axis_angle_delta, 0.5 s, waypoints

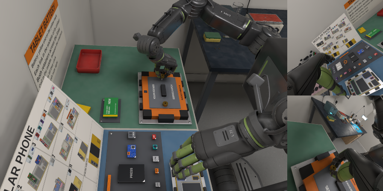R 425 -211 54, 0 0 -100, -85 -53 0, 12, tips 15 32 124, 24 59 126, 6 59 125, -10 43 56, -22 42 51. L 409 296 247, 0 0 -100, -100 0 0, 96, tips 15 12 123, 21 -106 124, 4 -106 125, -13 -107 122, -28 -104 102. Base. Camera 577 536 710, -7 -68 -73, -100 3 7

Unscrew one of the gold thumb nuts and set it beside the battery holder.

right position: 2.5 2.2 2.2; rotation: 0.00 0.00 -1.00 21.2; gripper: 0.0; thumb: 0.2 2.0 -0.7; index: -0.3 -1.3 -0.5; middle: 0.0 -0.7 -0.3; ring: 0.0 0.0 0.0; little: 0.0 0.0 0.0
left position: 0.0 0.0 0.0
base: 0.0 0.0 0.0
